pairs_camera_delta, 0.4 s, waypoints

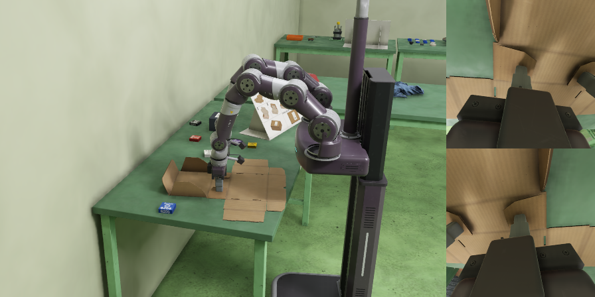R 0 107 2222, -1 97 26, 11 -26 96, 0. L -16 164 2081, 1 87 50, 11 -50 86, 0. Base. Camera 965, 0 -93 -38

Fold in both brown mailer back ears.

R: position x=+3 y=-40 z=+6 rotation rx=+0.5 ry=-0.1 rz=+0.0 | L: position x=-2 y=-23 z=-32 rotation rx=+0.3 ry=+0.0 rz=+0.2 | base forward=+0 left=+0 turn_left=+0.0
